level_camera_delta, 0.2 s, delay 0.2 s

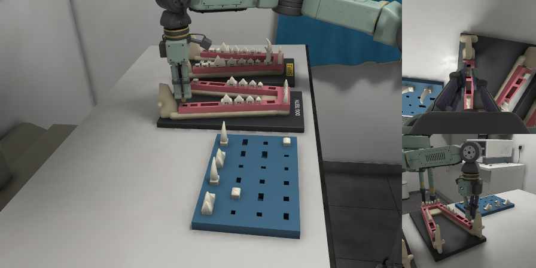R -80 437 951, 0 100 0, 5 0 100, 13. Camera 538, -4 52 85, 100 7 0

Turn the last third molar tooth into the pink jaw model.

R501510499500500500496
